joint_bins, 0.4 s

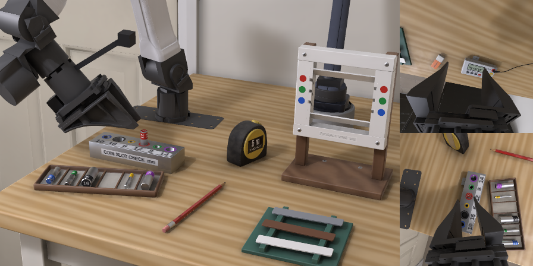R joints -25 15 116 77 62 39, 271 -283 74, -18 59 -78, 94 33 3, 32. L joints 1 25 77 79 90 1, 396 294 109, -1 0 -100, -1 100 0, 75. Camera 1210 193 477, -87 -33 -38, -36 93 1

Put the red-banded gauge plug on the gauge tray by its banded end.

135 134 138 113 125 135 108 128 128 128 128 128 128 255
